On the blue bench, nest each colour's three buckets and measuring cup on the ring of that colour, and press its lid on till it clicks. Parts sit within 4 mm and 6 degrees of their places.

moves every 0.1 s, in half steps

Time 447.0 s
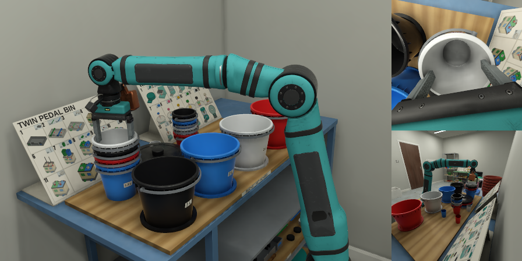C522 R428626556500600500404500526102

R502482499
R502462499
R502428499
R504398501
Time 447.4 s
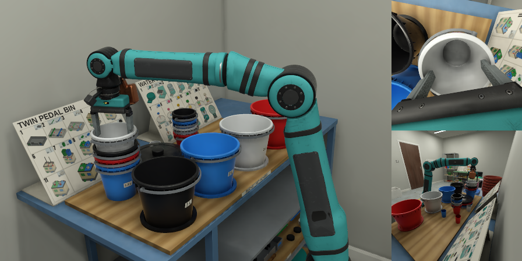C522 R428618555500600500404500526102

R506374502
R511364505
R530372512499496502500
R553388525
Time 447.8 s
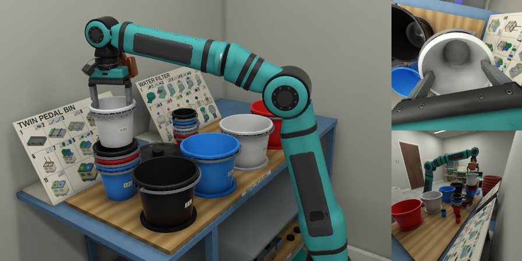C522 R431596557500600500403500525102

R585412538500494500500
R608434551500492500500
R627460558500490500500
R634478562500490500500
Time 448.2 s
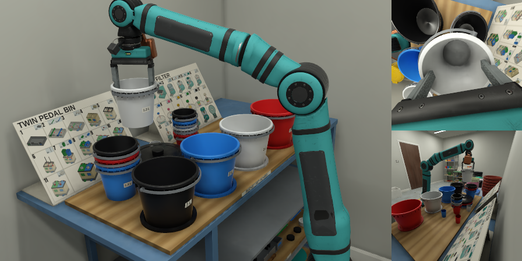C522 R449585566499600500402500520102

R638494563500492500500
R638504565501492498500
R638514565501492498500
R638520565501490498500
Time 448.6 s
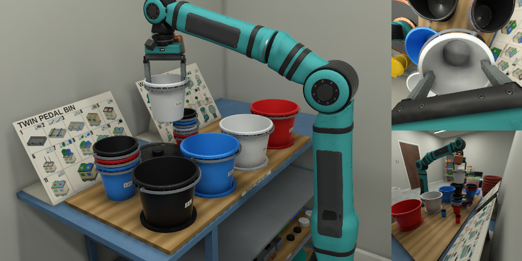C522 R473587578500600499401500515102

R638524563502490501500
R638526563502492501500
R636528562502492499500
R634530562502492499500
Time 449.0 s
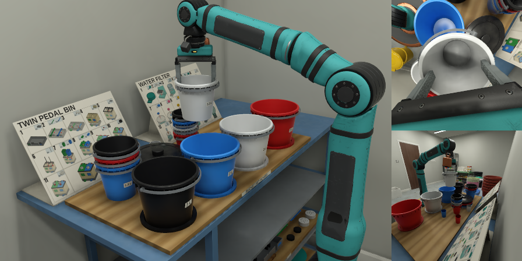C522 R497592589499600499400499510102

R634532562501490498500
R636530562501490498500
R636532562502492499500
R633532561502494499500
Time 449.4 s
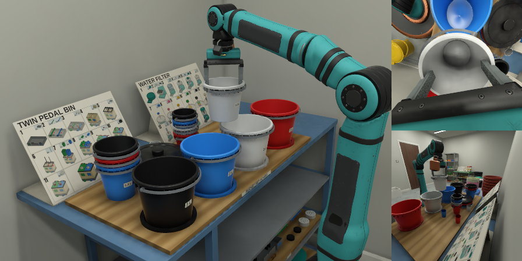C522 R520598601499600499400499504102

R616530553502496499500
R596526545
R568520531502498499500
R545514518
